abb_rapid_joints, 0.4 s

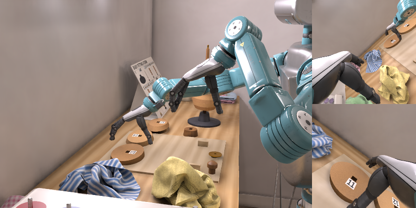R joints 80 0 -72 58 35 -63 61, 669 44 841, 2 17 -98, 100 3 3, 96, tips 15 -24 116, 21 118 117, 4 118 119. L joints 57 66 -7 138 76 -109 49, 409 320 1052, 0 0 -100, -100 0 0, 96, tips 15 12 123, 21 -106 124, 4 -106 125. Torso joints 231. Base. Camera 313 1260 1289, 21 -95 -24, -98 -22 2
T_ROB_R: MoveAbsJ [79.8,0.5,-71.8,58.0,35.5,-63.0,61.0], vmax, fine, tool0;
T_ROB_R: g_MoveTo 96.0;
T_ROB_R: Set_thumb [15.1,-24.4,116.3];
T_ROB_R: Set_index [21.1,117.6,117.2];
T_ROB_R: Set_middle [4.2,117.9,118.8];
T_ROB_L: MoveAbsJ [56.9,66.3,-6.7,137.9,75.7,-109.1,48.6], vmax, fine, tool0;
T_ROB_L: g_MoveTo 96.0;
T_ROB_L: Set_thumb [15.2,12.0,123.1];
T_ROB_L: Set_index [21.2,-105.7,124.2];
T_ROB_L: Set_middle [4.1,-106.2,125.3];
Set_torso [230.9];
Set_base [0.0,0.0,0.0];

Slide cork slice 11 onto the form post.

T_ROB_R: MoveAbsJ [81.4,-2.3,-74.7,52.5,37.0,-59.9,61.8], vmax, fine, tool0;
T_ROB_R: Set_thumb [15.2,-24.7,116.3];
T_ROB_R: Set_middle [4.3,117.8,118.8];
T_ROB_L: MoveAbsJ [57.1,66.3,-6.5,137.8,75.9,-109.1,48.6], vmax, fine, tool0;
Set_base [0.0,-0.1,0.0];
